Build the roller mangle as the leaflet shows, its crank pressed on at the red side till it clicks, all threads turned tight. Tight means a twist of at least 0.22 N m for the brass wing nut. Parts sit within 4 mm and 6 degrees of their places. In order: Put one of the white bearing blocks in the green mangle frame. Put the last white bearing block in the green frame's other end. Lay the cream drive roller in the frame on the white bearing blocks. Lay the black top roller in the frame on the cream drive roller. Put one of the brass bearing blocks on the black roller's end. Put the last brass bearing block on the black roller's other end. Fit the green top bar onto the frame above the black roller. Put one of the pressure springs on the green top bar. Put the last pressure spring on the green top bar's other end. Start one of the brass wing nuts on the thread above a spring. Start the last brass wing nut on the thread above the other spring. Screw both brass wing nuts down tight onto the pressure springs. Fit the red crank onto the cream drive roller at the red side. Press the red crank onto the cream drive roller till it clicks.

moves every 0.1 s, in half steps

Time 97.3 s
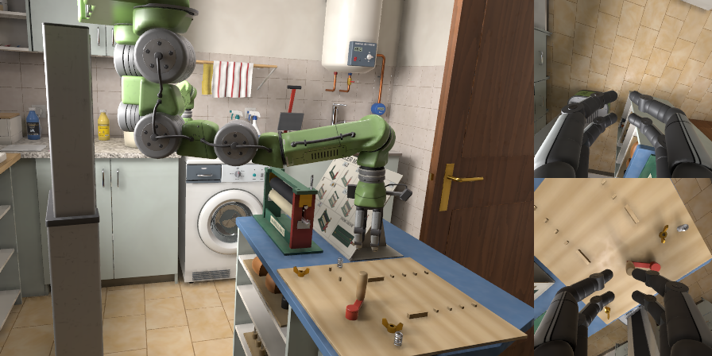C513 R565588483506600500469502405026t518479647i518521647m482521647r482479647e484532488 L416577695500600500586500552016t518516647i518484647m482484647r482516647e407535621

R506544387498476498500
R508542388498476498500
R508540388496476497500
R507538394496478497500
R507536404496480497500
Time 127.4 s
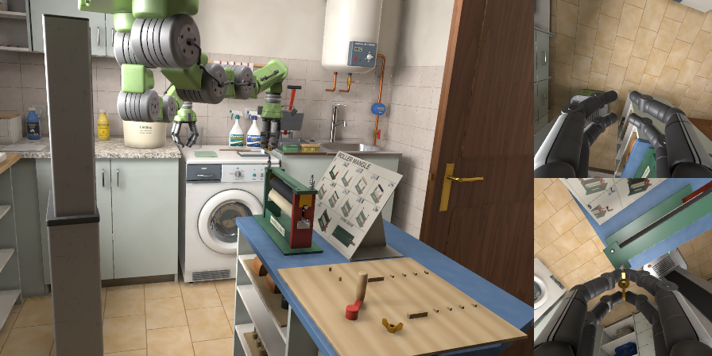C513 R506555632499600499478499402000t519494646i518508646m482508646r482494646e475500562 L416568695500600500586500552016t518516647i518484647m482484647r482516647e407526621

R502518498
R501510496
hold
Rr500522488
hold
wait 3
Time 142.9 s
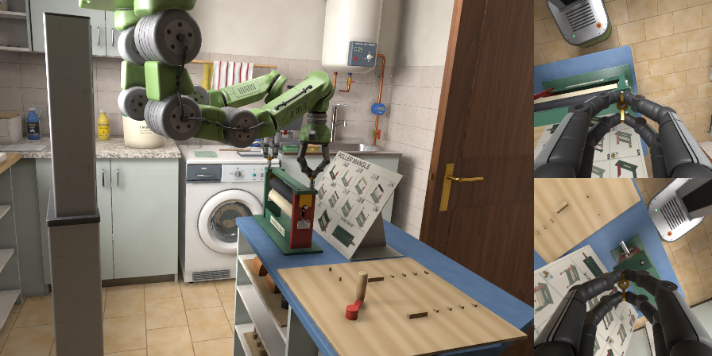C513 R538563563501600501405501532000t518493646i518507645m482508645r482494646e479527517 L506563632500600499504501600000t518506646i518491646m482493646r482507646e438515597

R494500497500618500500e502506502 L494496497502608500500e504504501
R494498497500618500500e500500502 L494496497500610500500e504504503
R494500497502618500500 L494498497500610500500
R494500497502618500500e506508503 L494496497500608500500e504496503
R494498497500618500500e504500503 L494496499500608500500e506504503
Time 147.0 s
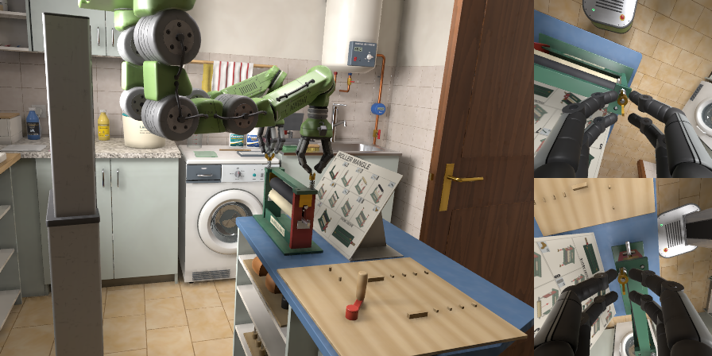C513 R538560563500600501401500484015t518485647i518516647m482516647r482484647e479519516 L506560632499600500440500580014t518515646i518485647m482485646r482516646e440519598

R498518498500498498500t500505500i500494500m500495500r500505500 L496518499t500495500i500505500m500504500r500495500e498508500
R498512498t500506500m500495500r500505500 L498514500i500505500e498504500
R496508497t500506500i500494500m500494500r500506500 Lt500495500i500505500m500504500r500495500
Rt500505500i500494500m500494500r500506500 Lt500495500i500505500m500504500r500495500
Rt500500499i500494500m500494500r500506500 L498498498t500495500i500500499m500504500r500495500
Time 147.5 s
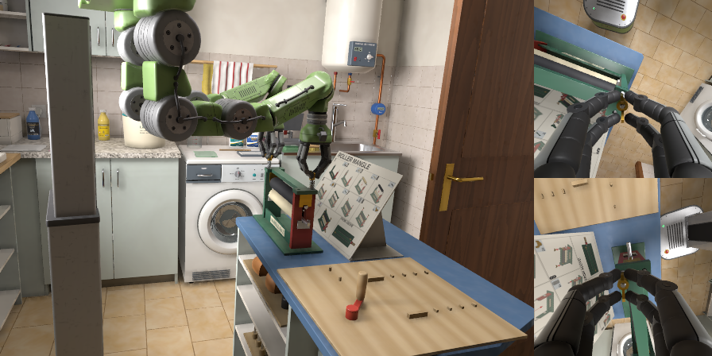C513 R538563563501600502401501483002t518491647i518509647m482510647r482491647e478521516 L506563632499600500440500580003t519508647i518490647m482489646r482510647e439520598

Rt500504498i500495498m500495498r500504498 Lt500496500i500500499m500504500r500495500
R498500500500508500500t500511495i500487493m500486493r500513493 L498500498500508498500t500501500m500504500r500500499
R498500500500544500500t500518492i500479488m500479488r500521488 L498500498500544500500t500496498i500508497m500505498r500494497
R498498498502582500500t500519490i500477486m500476486r500523486 L498500498500582500500t500490495i500518493m500513493r500485492
R496498497502600500500t500518491r500523487 L498498498500600500500t500484492i500525488m500521488r500476488
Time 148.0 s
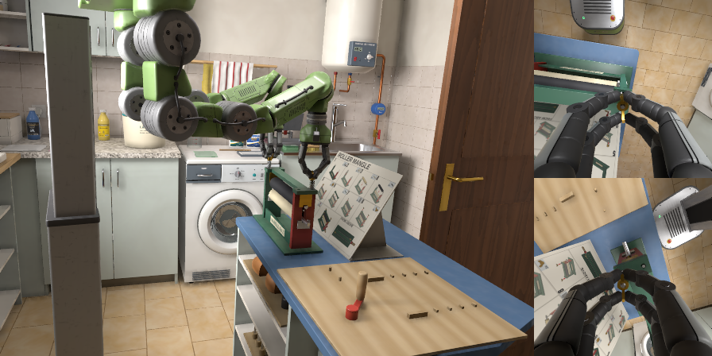C513 R538563563501600502401501516000t518493646i518507647m482507646r482493646e478523516 L506563632500600500468500595000t519506646i518490646m482493646r482509646e439519597

R496498497500604500500t500517491e502504502 L496498497500602500500t500483491i500525487m500522487r500475486e500492500
R496496499500604500500i500477487r500522488 L496498497500602500500m500521488
R496496497500602500500e502498502 L496498497500604500500r500476487e502496500
R496498497500604498500e502496502 L496498497500604500500e502502500
R496498497500604498500 L496498497500602500500
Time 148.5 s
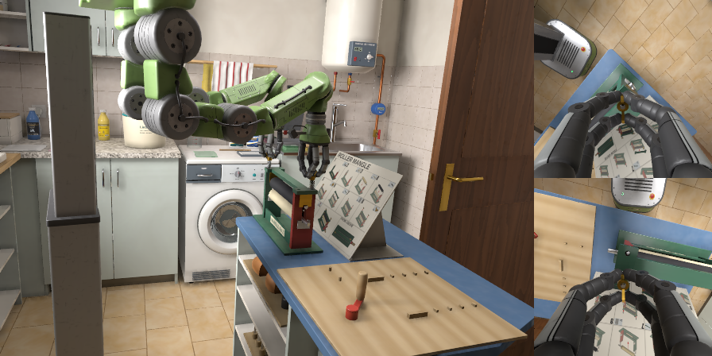C513 R537564563502600500458501591000t518493646i518507646m482507646r482493646e478524517 L506563632500600500561500579000t519505646i518491646m482493645r482508646e438517597

R496496497500604500500 L496498497500604500500
R498498498502602500500 L496498497500604500500e504494503
R496498497500602498500 L496498497500604500500
R496496497500604500500 L496496497500602500500
R498498498500604500500 L496498497500602500500
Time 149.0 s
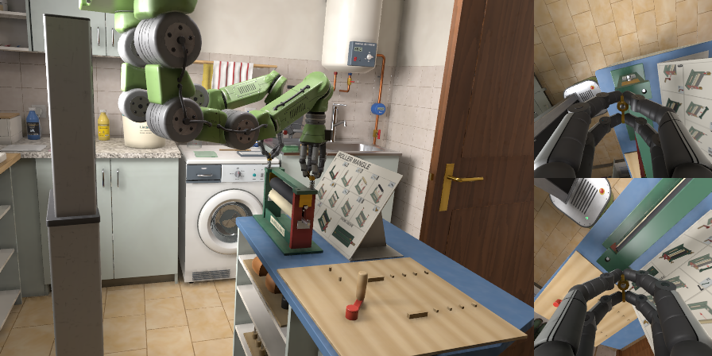C513 R537564563501600498552501585000t518493646i518507646m482508646r482494646e480528519 L506563632500600500600500493000t519505646i518491646m482493645r482508646e438514597

R498498498500602498500 L494498497500604500500
R496498497500604498500e498468498 L494498497500604500500e507518505
R496498497500596500500t500513494i500482491m500482491r500516492 L496498497500596500500t500488494i500518491m500516492r500481491e509526506
R496496497500560500500t500504498i500493497m500493497r500506497 L494498497500560500500t500496498i500507497m500506497r500493497
Rt500499500i500501500m500501500r500499500 L494496499t500501500i500499500m500499500r500501500
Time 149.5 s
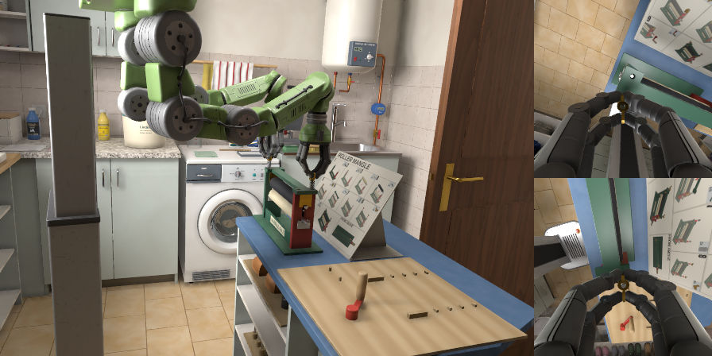C513 R538564564500600498598501518000t518493646i518508647m482508647r482493646e480525519 L506563632500600500561500421000t519506646i518491646m482493646r482508646e438515597

Rt500499500i500501500m500501500e497480495 Lt500501500i500499500m500499500r500501500
R496498497500500500500t500498500i500502500m500501500r500498500e496480497 Lt500502500i500498500m500498500r500501500e504502503
R496498497t500498500i500502500m500501500r500498500 Li500498500m500498500r500501500
Rt500494500i500505499m500505499r500494500 Lt500506499i500495500m500494500r500505499
Ri500506499m500505499r500494500 Lt500507499r500506499
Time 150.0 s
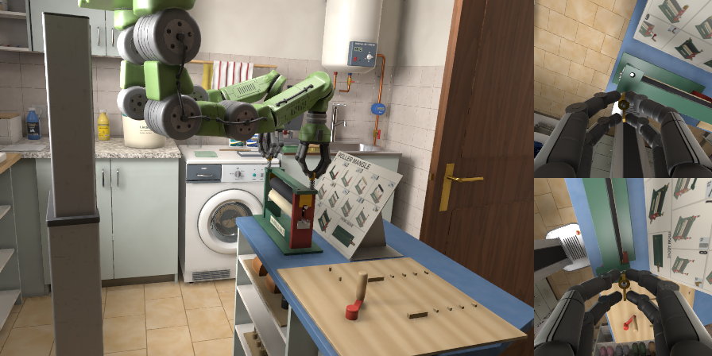C513 R537563563500600498599501516007t518489647i518511647m482512647r482490646e480523518 L506563632500600500560500420006t519510647i518488646m482490646r482512647e438515597

Rm500505499 Lm500495501
Ri500502500m500502500 Lt500503500r500502500
R498498498t500499500 Lt500500501
R498488498r500499500 L498488498m500499500
R496478497500496498500 L498478498500496500500
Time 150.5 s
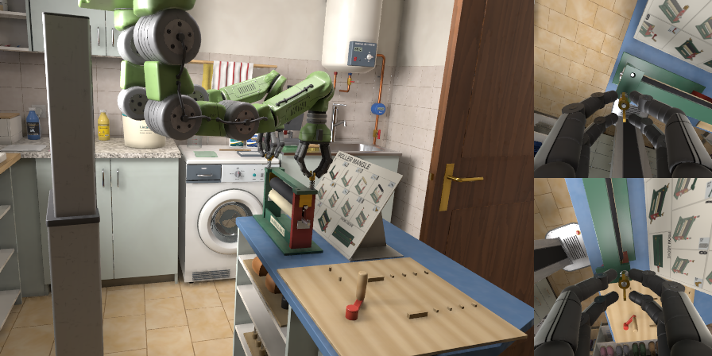C513 R537563563499600498599501516015t518485647i518515646m482516646r482485646e480522518 L506562632500600500561500420015t519516647i518485647m482485647r482516646e438515597

R498474498500476498500 L498474498500478500500
R496478497500452500500 L498476498500452500500
R498486498500420500500 L498484498502420500500
R498496498500396500500 L498496498502396500500
R498498498500384502500 L498500498500386500500
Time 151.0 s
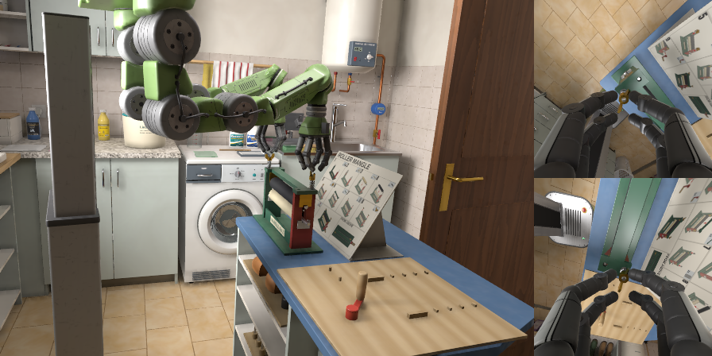C513 R537558563501600498574500568015t518484647i518515646m482516646r482485646e479517518 L506558632499600500594501466014t519515647i518485647m482485646r482516646e439515598

R497498495500382500500e502490500 L498498500500382498500e505514505
R499498496500382500500e498502498 L498498500500382498500e504504503
R499500496500384500500e502504500 L496498497500382500500e504500503
R498498498500384500500e504502501 L498498498500382500500e504498501
R498498498500382500500e502502500 L498498498500384500500e504498501
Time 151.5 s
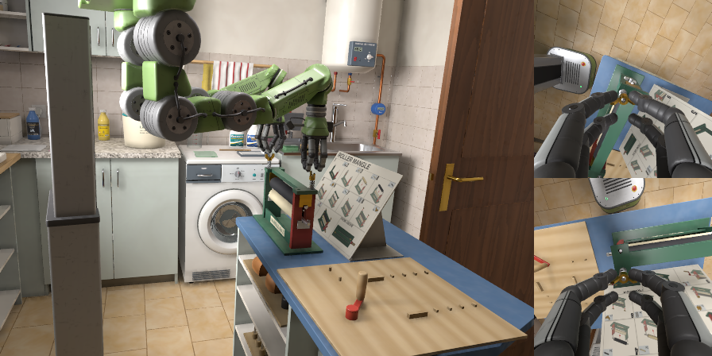C513 R537558563502600500472500596015t518484647i518515646m482516646r482485646e478517517 L506558632500600500571500570014t519515647i518485647m482485646r482516646e440517598

R498500498500382500500 L498498498500382500500e504500501
R498500498500382500500e500490498 L498500500500382500500e504502501
R500498498500382498500e502500500 L498500500500382500500e504502501
R500500498500386498500e504506501 L496500497500386500500e504502501
R500502498500404500500e504504501 L498500498502404500500e502500500
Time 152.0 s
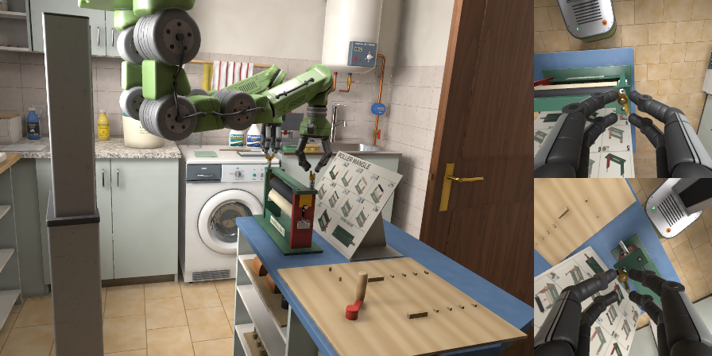C513 R538558563501600502401501517015t518484647i518515646m482516646r482485646e478516516 L506558632500600500469500595014t519515647i518485647m482485646r482516646e440518598

R498506498500430500500 L498506498500430500500
R498514498500462500500 L498514498500462500500
R498520498t500503500i500498500m500498500r500502500 L498520500t500497500i500503500m500502500r500498501
R498518498t500505500i500496500m500495500r500504500 L498518498t500494500i500505500m500505500r500496501
R496512499500508500500t500505500 L498514498500508500500r500496500
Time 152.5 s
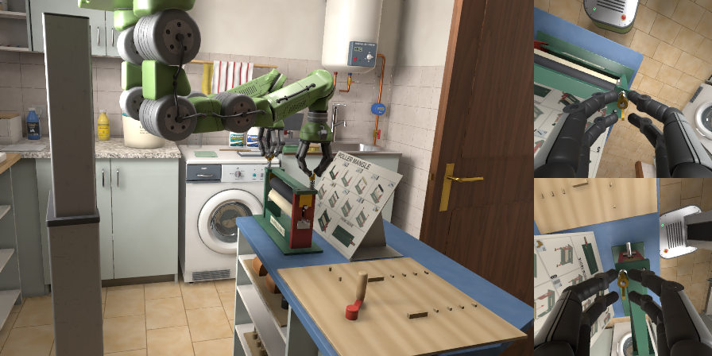C513 R538562563500600502401500484011t518487647i518514646m482514646r482486646e478518516 L506562632499600500440500580010t519513647i518487647m482486646r482515647e440521598

R496506499500544500500t500505500i500496500m500495500r500504500e498498500 L498506498500544500500t500494500i500505500m500505500r500494500e502506500
R496502497500582498500t500505500i500496500m500495500r500504500 L496500499500582500500t500494500i500505500m500505500r500494500
R496500497500600500500t500500499i500496500m500499500r500504500 L496498499500600500500i500501500m500505500r500499500
R496500497500602500500i500496501m500501500r500504501 L496500499500602500500m500505500
R496500499500604500500i500496501r500504501 L498500498500602500500t500496498i500508497m500505498r500492497
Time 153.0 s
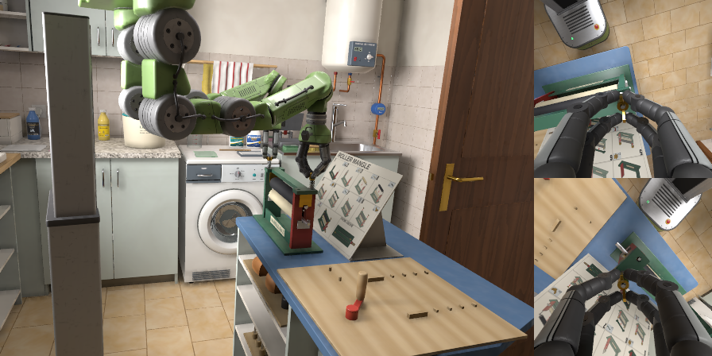C513 R538563563502600501415501552004t518489647i518508646m482511647r482492646e478521516 L506563632499600500507500600002t519506647i518488648m482493647r482512647e439519598

R496498499500604500500i500498500m500498499r500502500 L498500498500604500500t500491495i500519492m500512493r500481492
R496498499500604500500t500508497i500492495m500488495r500508495 L498500498500604500500t500485491i500527486m500520488r500473486
R496500499500602500500t500514494i500484490m500479490r500516490e505510507 L498498498498602500500t500483491i500527486m500521488r500473486e500492500
R498498500500602500500t500518492i500479487m500474487r500521487e505502505 L496498497500602500500i500525486m500521488r500475487e504502503
R498496498500604500500m500476488r500521488e503496505 L496498497500604500500e502506500
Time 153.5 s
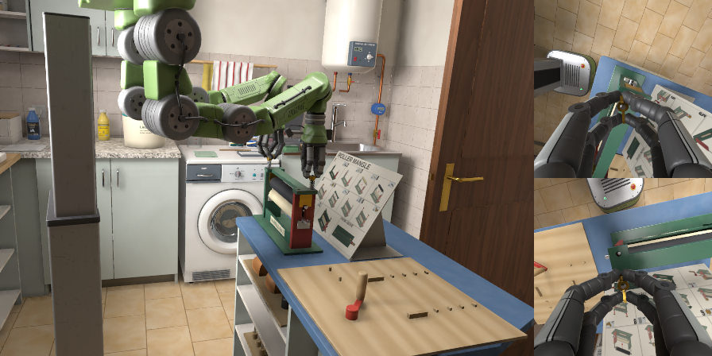C513 R537564563502600499496501600000t518492645i518505645m482510646r482495645e478524517 L506563632500600500586500550000t519505646i518491647m482494646r482509646e438516597

R498496498500604498500e504492503 L496498497500604500500e504506503
R498496498500602498500e504492503 L496498497500602500500e504506503
R496496497500602500500e506496503 L496498497500604500500e504506503
R498496498500604500500e506494503 L496498497500604500500e504504503
R498496498500604498500e506494503 L494498497500604500500e504504503
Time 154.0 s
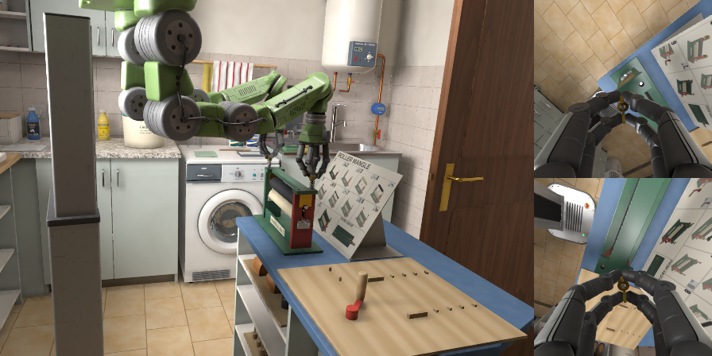C513 R537564564500600498581501559000t518493645i518505645m482509646r482495645e479523518 L506564632500600500590500455000t519505646i518491647m482494646r482509646e438518597

R496496497500596498500t500510495i500484492m500482491r500516492 L494498497500596500500t500488494i500519491m500516492r500481491
R497496495500560500500t500504499i500494498m500494498r500506498 L494498497500560500500t500496498i500507497m500506497r500493497
Rt500499500i500499500m500501500r500499500 Lt500501500i500499500m500499500r500501500e504482503
Ri500501500m500501500r500499500 Lt500501500i500499500m500499500r500501500
R497498495500500498500t500499499i500501499m500501499r500498499 L496498497t500501500i500498500m500498500r500501500
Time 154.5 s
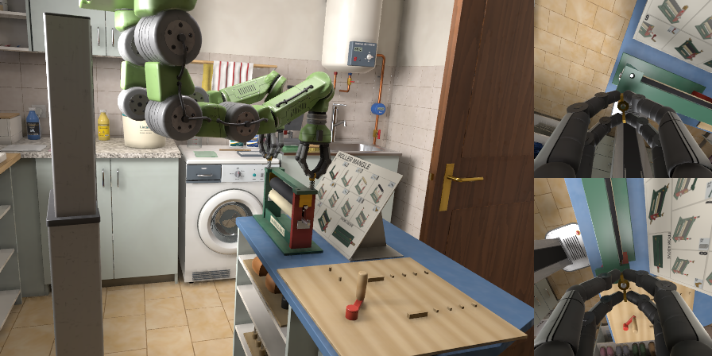C513 R537564564499600498599501516002t518490646i518508646m482512647r482494646e480523518 L506563632500600500560500420002t519507647i518489647m482493646r482511647e438516597

Rt500499499i500501499m500501499r500498499 Lt500502500i500498500m500498500r500501500
Rt500497499i500503499m500503499r500496500 Lt500507499i500495499m500494500r500505499
Rt500497500 Lt499509499m500493500r500507499
Rt500499500 L498498500t499506500i500497500r500505500
Rt500499501i500503501r500496501 Lr500501500
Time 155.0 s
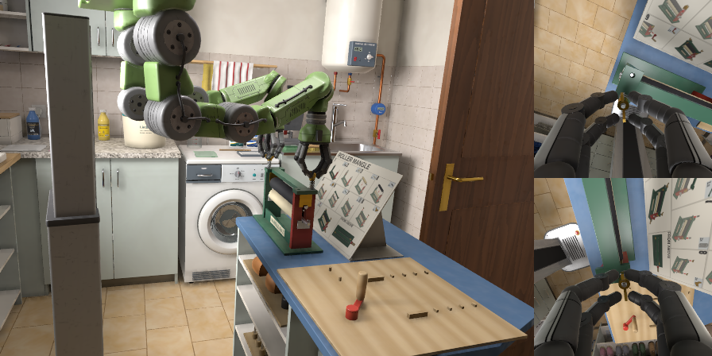C513 R537564563500600498599500516008t518487645i518511645m482515646r482490645e479524518 L506563632500600500561500420015t518515646i518485646m482487646r482517646e438516597

Rt500498501i500504501m500500501r500496501
Rr500496501 Lm500499501
Rt500498501r500497501
hold
Ri500501500
Rr500499500 L498496498
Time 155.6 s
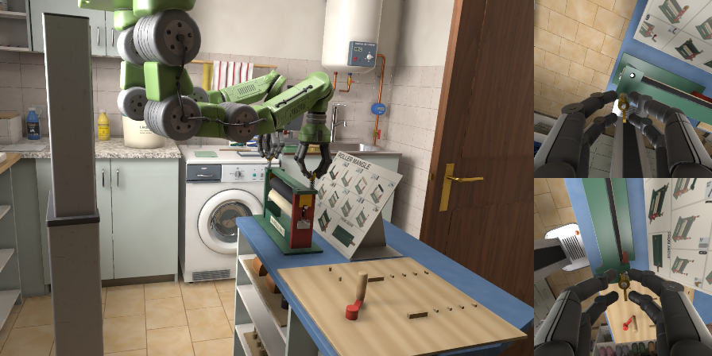C513 R537564563500600498599500516014t518485647i518515646m482515647r482485647e479524518 L506563632500600500561500420015t518515647i518484647m482485647r482516647e438516597

R498488500 L498488498
R498478500500496500500 L498480498500496500500
R496474497500476500500 L498476498500478500500
R496478497500452500500 L496476497500452500500
R496486497500422500500 L496484497500420500500
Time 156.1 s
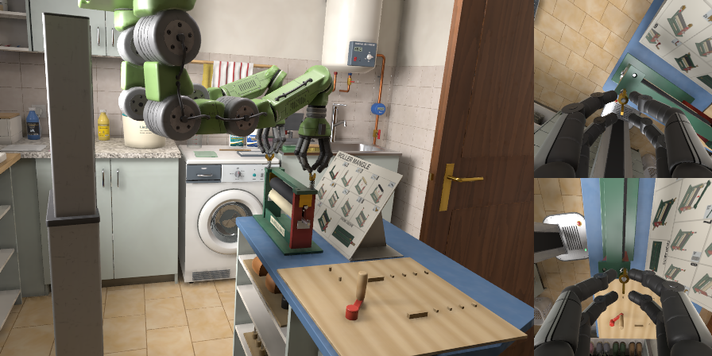C513 R537559563501600498591500542015t518485647i518515646m482515647r482485647e479520518 L506558632500600500579500439015t518515647i518484647m482485647r482516647e439514597

R496494497500396502500 L498494500500396500500
R498498498500384502500 L498498500500386500500
R499500496500382500500e500492498 L498500500500382500500e506508503
R499498496500384500500e500504498 L498500498502382500500e504498501
R498498498500382500500e504506501 L498498498502382500500e504498501
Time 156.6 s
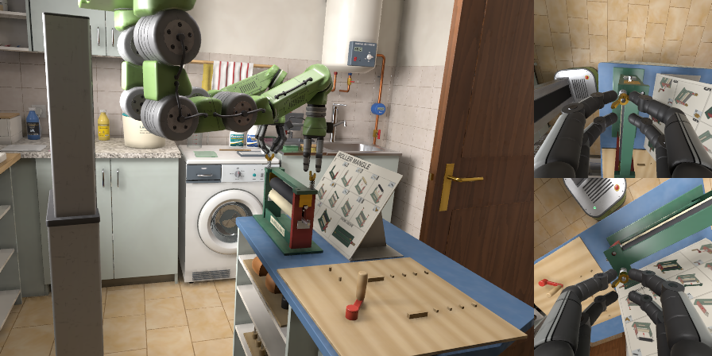C513 R537558563502600499505501600015t518485647i518515646m482515647r482485647e478517517 L506558632499600500590500543015t518515647i518484647m482485647r482516647e440517598

R498500498500382500500e502504502 L498498498500382500500e504500503
R499498496500382500500e502500500 L498498498500382498500e504500503
R499498496500382500500e502500500 L498498498500382500500e502500500
R498498498500382500500e500500500 L498498498500382500500e504500503
R500498498500384500500e504500501 L498500500500384500500e502500500
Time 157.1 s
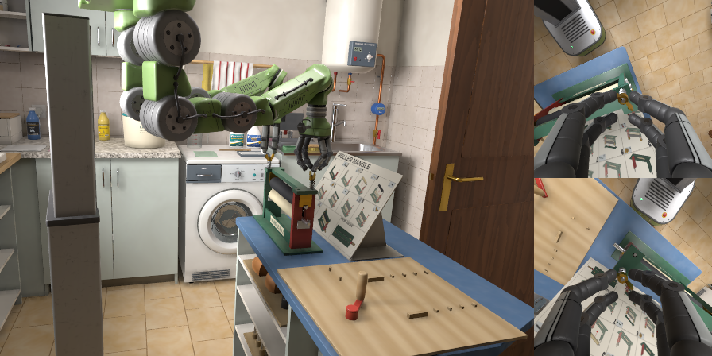C513 R537558563501600501412501547015t518485647i518515646m482515647r482485647e478518516 L506558632500600500501500600015t518515647i518484647m482485647r482516647e440517598

R500500498500386500500 L498500500500388500500e502502500
R500504498500404500500e502492500 L496502499500404500500e502502500
R498508498500430500500 L498506498502428500500
R496514497500462500500 L498516498502462500500
R498518498t500503500i500498501m500497500r500503500 L498518498t500497500i500503500m500503500r500497500
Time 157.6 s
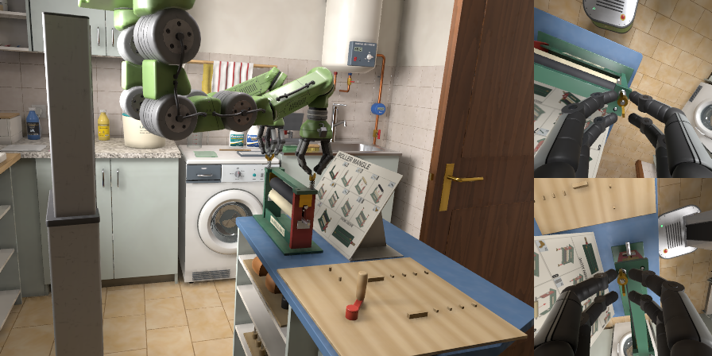C513 R538561563500600501401500483015t518485647i518515646m482515647r482485647e478517516 L506561632499600501440499580015t518515647i518484647m482485647r482516647e440519598

R498518500t500505500i500496501m500495500r500505500 L496518497t500495500i500505500m500506500r500495500
R498514500500508498500t500505500m500494500r500505500 L498512500500508500500t500495500i500505500
R498506498500544498500t500505500i500494500m500494500r500506500 L498508500498544500500t500495500i500506500m500506500r500495500
R496502497502582500500t500500499i500494500m500497500r500506500 L498502498498582500500t500495500i500501500m500506500r500495500
R496500497502600500500i500494499m500500499 L496500497500600500500t500495500m500506500r500499500
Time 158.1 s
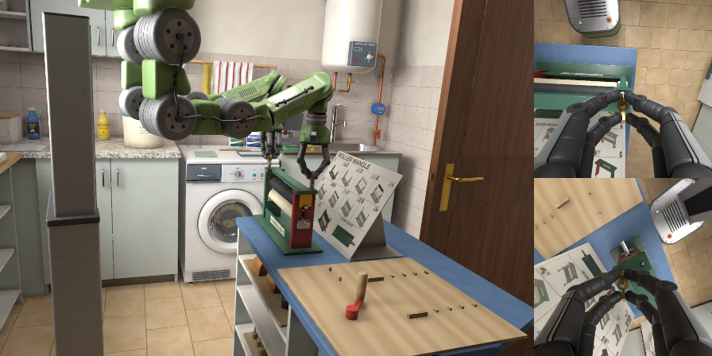C513 R538564563501600502403501525004t518489647i518509647m482510647r482492647e478521516 L506563632500600500477500597003t518508647i518488647m482493647r482511647e439520598

R496500497500604500500t500504499i500495498m500494498r500504498 L496498497500602500500t500499500i500504499m500502499r500498499
R496498499500604500500t500512496i500488493m500484493r500511494 L498498498500602500500t500496498i500511496m500508496r500491496
R496498499500602500500t500518492i500481488m500475487r500519489 L498498500500602500500t500490494i500520491m500516491r500481491
R496498499500604500500t500518491i500478487m500474486r500522488 L498498500500604500500t500485491i500526486m500523486r500474486
R496498499500604500500r500522488 L498498498500604500500r500476488e502494500
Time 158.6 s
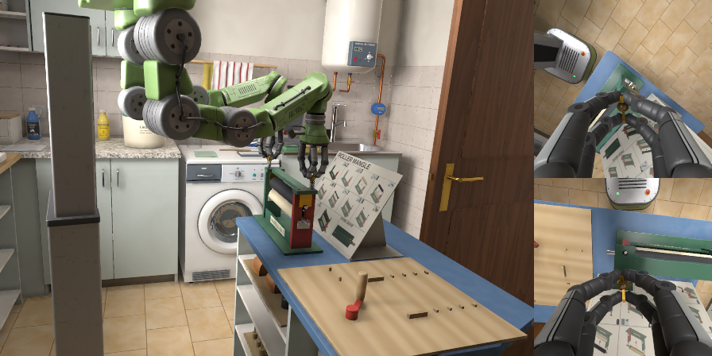C513 R537564563502600500468501595000t518492646i518506645m482508646r482494646e479526517 L506564632499600500568501573000t518505645i518491646m482495646r482509646e438515597

R496498497500602500500m500476487e507508505 L496496497500604500500i500524487e504504501
R496496497500602500500 L496496497500604500500
R496498497500602500500r500521488e505500505 L498496498500602500500i500523488e504498503
R496498497502604500500e504496503 L496496497500602500500e504506503
R496498497502604500500 L496496497500604500500
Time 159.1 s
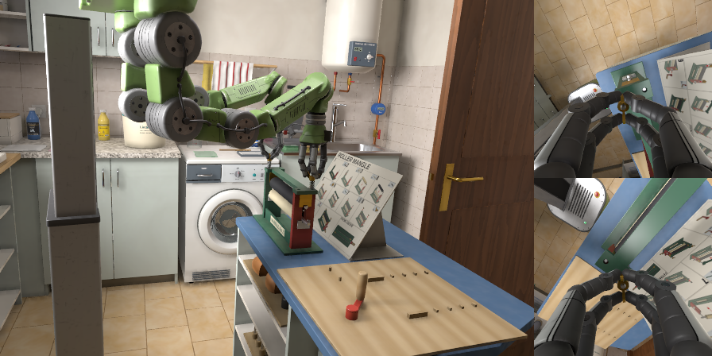C513 R537564563501600499561501579000t518492646i518506645m482508646r482494646e480528518 L506564632499600500599501484000t518506645i518491646m482495646r482509646e438516597

R496498497500602500500 L496496497500604500500
R496498497500602500500 L496496497498604500500
R496498497500596500500t500512494i500483491m500481491r500516492 L496496497498596500500t500489494i500518491m500517491r500482491
R496496497500560500500t500504498i500494497m500493497r500506497 L496496497500558500500t500496499i500506498m500506498r500494498
Rt500499500i500501500m500501500r500499500 L496496497500520500500t500501500i500499500m500499500r500501500
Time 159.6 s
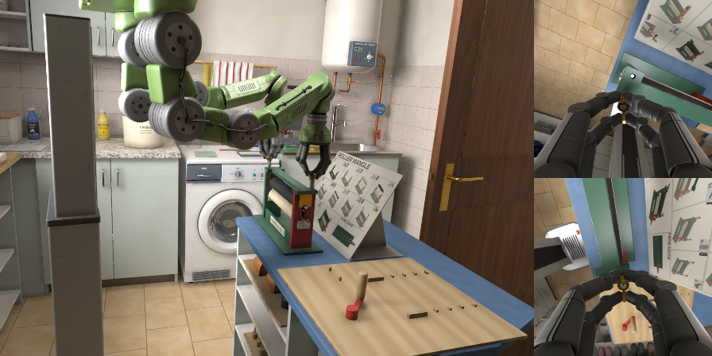C513 R538564564500600498599501516000t518491646i518507646m482509647r482494646e481528519 L506564632499600500561501421000t518506646i518491647m482494646r482510647e438512597

Rt500499500i500501500m500501500 Lt500501500i500499500m500499500r500501500
R494498497500500500500t500498500i500501500m500501500r500498500 Lt500502499i500498499m500498499r500501499
Rt500498500i500501500m500501500r500498500 Lt500502499i500498499m500498499r500502499
Rt500495500i500505499m500504499r500493500 Lt500506500i500495500m500493500r500505500
Ri500506500m500504499 Lr500505500
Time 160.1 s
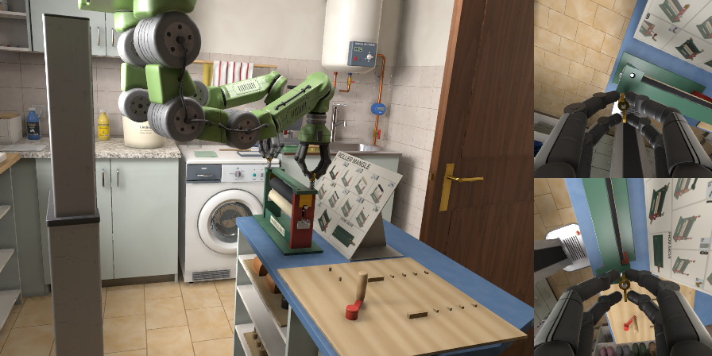C513 R537564563500600498599501516009t518487646i518511646m482514647r482489646e481528519 L506564632499600500561501420009t518511646i518487646m482490646r482514646e438511597

R498498498i500506500m500504499r500494500 Lt500505501m500494501r500503501
Ri500503501m500502500r500497501 Li500499500
Rt500499500e493466495 Lr500499500e508532503
Rm500499500 Lm500499500
Lm500499500
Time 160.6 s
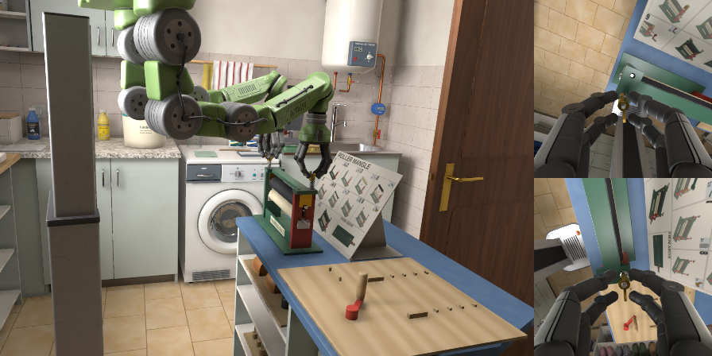C513 R537564563499600498599501516015t518485646i518516647m482516646r482485647e480523518 L506564632499600500561501420014t518515646i518485646m482485646r482516647e438515597

hold
hold
R498488498 L498488498
R498478498500496500500 L498478498500496500500
R498474498500476500500 L498474498502478498500
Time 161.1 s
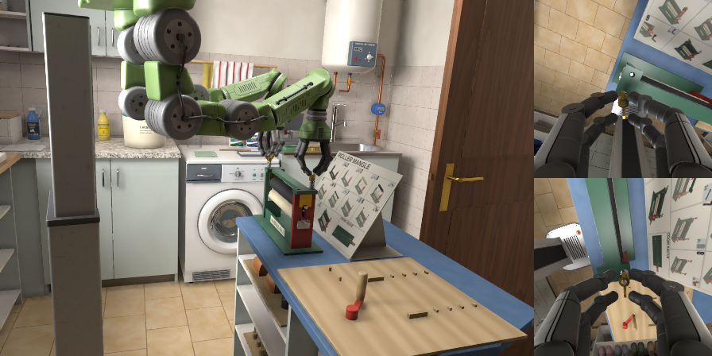C513 R537561563499600498598501520015t518485646i518516647m482515646r482485647e480522518 L506561632499600500563501423014t518515646i518485646m482485646r482516647e439514597

R496478497500452500500 L498476498502452498500
R496486497500420500500 L496484497500420500500
R496494497500396500500 L498494500500396500500
R498498498500384500500 L498500500500384500500
R498500498500382500500e498492498 L498500498500382500500e506512503
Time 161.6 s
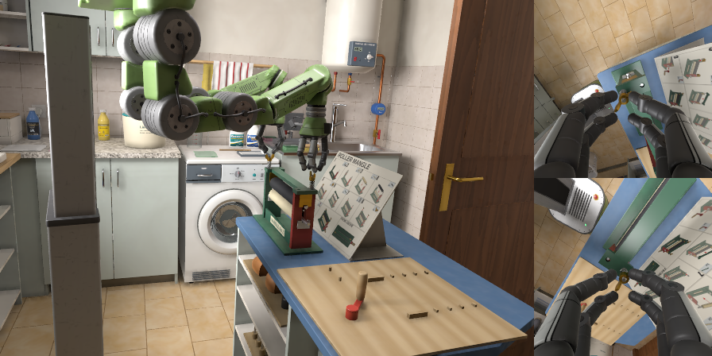C513 R537559563501600498547501588015t518485646i518516647m482515646r482485647e478517517 L506558632499600500600501500014t518515646i518485646m482485646r482516647e440517598

R498498498500384500500e500502500 L498498498500384500500e504500503
R499498496500384500500e502506500 L498498498502384500500e502498500
R499500496500382500500e502506500 L498498500502382500500e502498500
R499498496500382500500 L498498498500382498500
R498498498500382500500e500494498 L498498498500382498500e504504503
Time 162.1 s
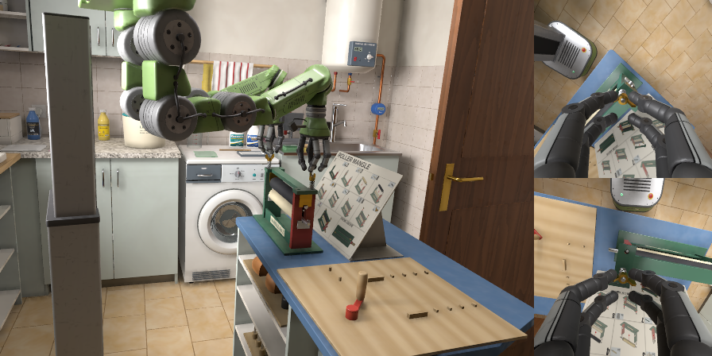C513 R537558563502600501442501581015t518485646i518516647m482515646r482485647e478517516 L506558632500600500544500590014t518515646i518485646m482485646r482516647e440518598

R498498498500382500500e502500500 L498498498500382500500e502496500
R500500498500382500500e504504501 L498498498500382500500e504496501
R500500498500386500500e506504501 L496500499500386500500e502500500
R500500498500406500500 L498502500500406500500
R498506498500430500500 L498508498500430500500
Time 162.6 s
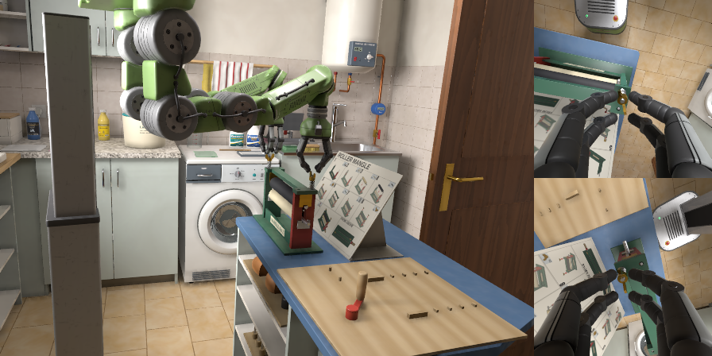C513 R538559563500600502400500495015t518485646i518516647m482515646r482485647e478517516 L506559632500600500449500586014t518515646i518485646m482485646r482516647e440518598

R498514498500462500500 L498514498500462500500
R498520498500488498500t500502500i500497500m500498500r500503500 L496520499t500498500i500502500m500503500r500497500
R498520500t500504500i500495500m500496500r500506500 L496518497500498500500t500496500i500504500m500505500r500495500
R498514500500508500500i500495500m500496500 L498514498500506500500i500504500
R496506497500544500500t500504500i500495500m500496500r500506500 L498506498500544500500t500496500i500505500m500505500r500495500
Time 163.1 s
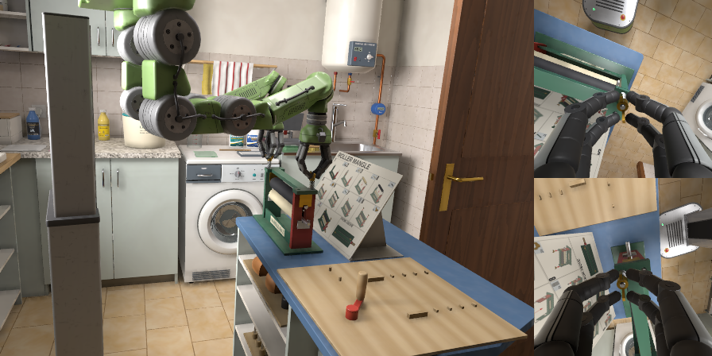C513 R538564563500600502400501490008t518488646i518511647m482512646r482490647e478519516 L506564632499600500445500583008t518511646i518488647m482489647r482512647e440523598

R496500497500582500500t500504500i500495500m500495500r500506500 L498500500500584500500t500496500i500505500m500505500r500495500
R496500497500600500500t501500500i500495500m500500501r500506500 L498500500500600500500t500496500i500500499m500505500r500499500
R496500497500604500500t500501500m500499500r500502500 L498500498500602500500t500496500i500499499m500505500
R496500499500604500500t500507497i500491496m500490496r500510495 L498498498500604500500t500496501m500501500
R496500499500602500500t500515494i500484491m500480490r500517491 L498498498500604500500t500498498i500509497m500506497r500491496
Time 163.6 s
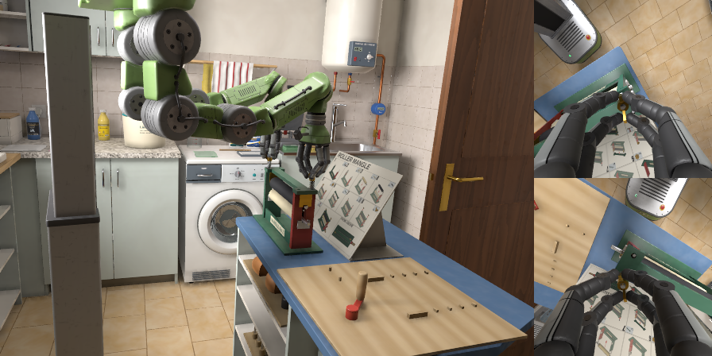C513 R537564563502600500434501575000t518490646i518505646m482511647r482494647e478525517 L506564632499600500535500594003t518505647i518486647m482494647r482512648e439518597

R496500499500602500500t500518491i500479487m500474486r500523486 L498498498500604500500t500493496i500518494m500513493r500481492
R496498499500604500500m500476487r500523486 L498498498500604500500t500487492i500526489m500521488r500473487
R496498497500604500500 L496498497500602500500t500486492i500523489m500522487e502494502
R496498497502602498500e507506505 L496498497500602500500e504504503
R496496499500602498500r500522487 L496496497500604500500
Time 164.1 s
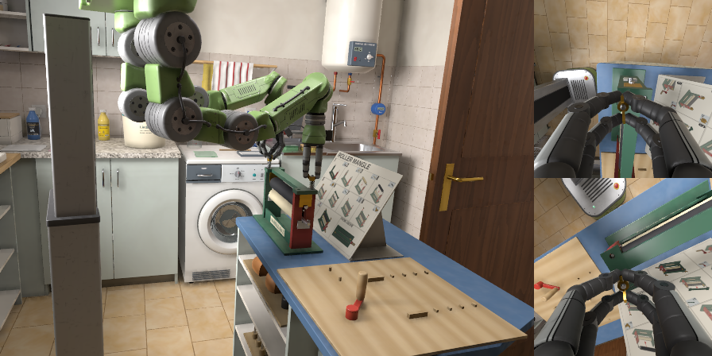C513 R537564563502600499526501597000t518492645i518505645m482510646r482495646e479529518 L506564632499600500597501523000t518506645i518491646m482495646r482509647e438516597

R496498499500602500500 L496498497500604500500t500486492
R496498497502604500500 L496498497498602500500
R496498497500604500500 L496498497498602500500
R496498497500602500500e498464498 L496496497500604500500e508518503
R496498497500596498500t500511495i500483491m500482491r500516491 L496496497500596500500t500489495i500516492m500517491r500482491
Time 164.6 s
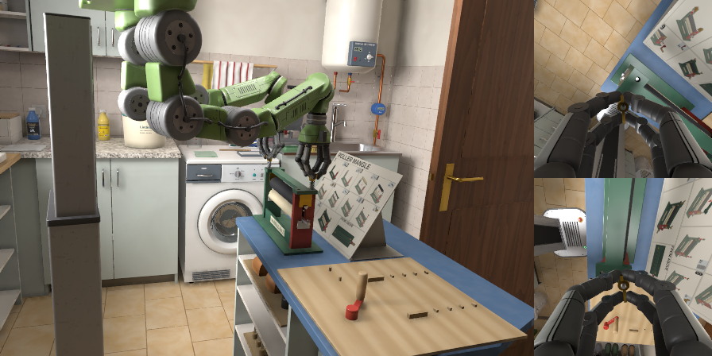C513 R537564564500600498594501533000t518492646i518506645m482510646r482495646e480526519 L506564632499600500573501432000t518506645i518491646m482495646r482509647e438514597

R496498497500560498500t500504498i500494497m500494497r500506497 L496496497500560500500t500496499i500506498m500506498r500493498
Rt500499500i500499500m500501500r500499500 Lt500501500i500499500m500499500r500501500
R496498497500502500500i500501500 Lm500499500r500501500
R496498497t500498500i500501500m500501500r500498500 L496498497500500500500t500502499i500498499m500498499r500501499
Rt500498500i500502500m500501500r500498500 Lt500502499m500498499r500502499
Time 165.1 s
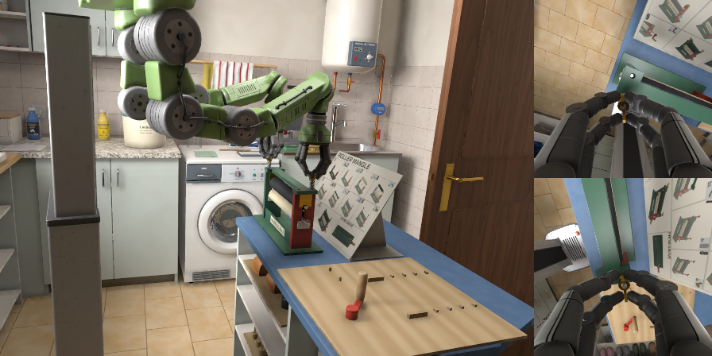C513 R537564564500600498599501516003t518489646i518508646m482513647r482494646e480526519 L506564632499600500560501420003t518508646i518489646m482492646r482512647e438514597

Rt500495500i500506500m500503500r500494500 Lt500505500i500495500m500493500r500505499
Rt500496500i500507500m500503499r500492500 Lt500506501
Rm500503499r500493500 Li500497501m500494501r500503500
Rt500499501m500501500
Rr500497500 Lt500502500
Lm500499500
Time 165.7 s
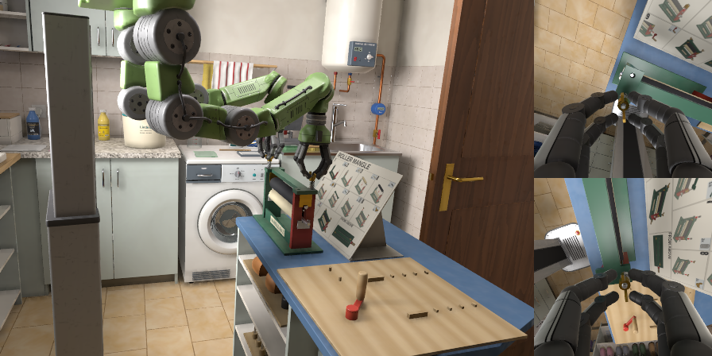C513 R537564564500600498599501516015t518485647i518515646m482516647r482485646e480526519 L506564632499600500560501420014t518515646i518485647m482485647r482516646e438514597

Rm500499500 Lt500501500
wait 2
R498488498 L498488498e506504503
R498478498500496500500e504494503 L498478498500496500500e508502503
R496474497500478500500 L498474500500476500500
R498476498500452500500 L498476500500452500500
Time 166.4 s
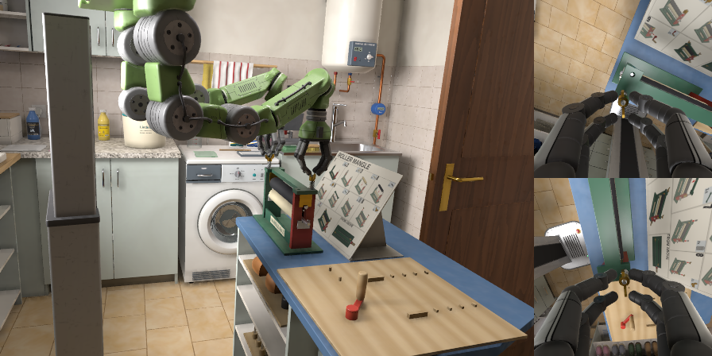C513 R537561563500600498597501524015t518485647i518516646m482516647r482484646e480524519 L506560632499600500566501425015t518516646i518485647m482485647r482516646e439514597

R496484497500420500500 L498484498500420500500
R496494497500396500500 L496496497502396500500
R496500497500386500500 L496500497502386500500
R498498498500382500500e498494498 L498500498500382500500e506510503
R498498498500382500500e502502500 L500498500500382498500e504500503
